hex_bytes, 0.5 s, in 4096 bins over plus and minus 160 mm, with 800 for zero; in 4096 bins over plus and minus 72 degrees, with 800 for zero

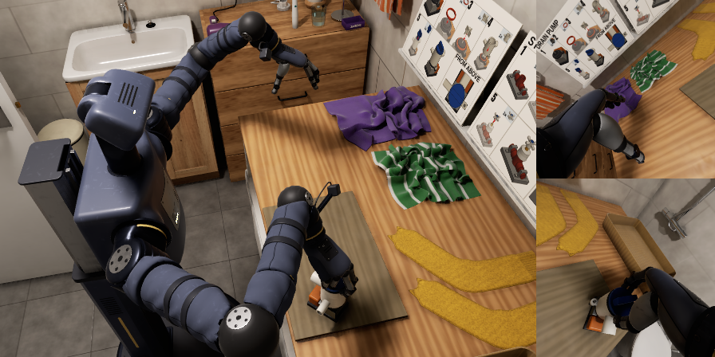R 94 903 541, 0 100 1, 68 1 -73, 50, tips 14 13 124, 24 78 125, 6 78 125, -10 43 56, -22 42 51. L 30 760 1084, 0 100 0, -99 0 -14, 96, tips 15 12 123, 21 -106 124, 4 -106 125, -13 -107 122, -28 -104 102. Camera 1050, -4 72 69, 100 6 0

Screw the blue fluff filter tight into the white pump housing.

8017F37F97F380DD20A188008008008008008008008008008008008008008008007FF800800800800800000800800800800800800800800800800800800800800800
